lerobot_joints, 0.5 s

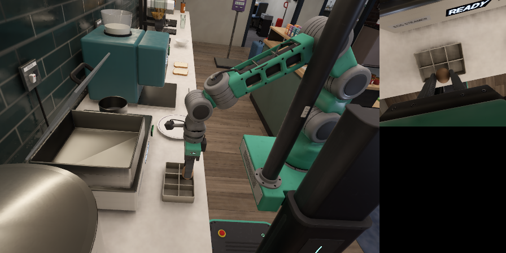R joints -99 -3 40 93 0 51 9, -9 419 963, 0 0 -100, 100 0 0, 40. Torso joints 580. Camera -563 489 1539, 81 -8 -57, -2 -99 12
{"j1.pos": -99.4, "j2.pos": -3.4, "j3.pos": 39.5, "j4.pos": 93.0, "j5.pos": 0.1, "j6.pos": 50.6, "j7.pos": 9.2, "grip.pos": 36, "t1.pos": 580.1}

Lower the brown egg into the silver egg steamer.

{"j1.pos": -98.9, "j2.pos": -3.1, "j3.pos": 34.3, "j4.pos": 88.1, "j5.pos": 0.1, "j6.pos": 60.7, "j7.pos": 8.6, "grip.pos": 34, "t1.pos": 580.1}
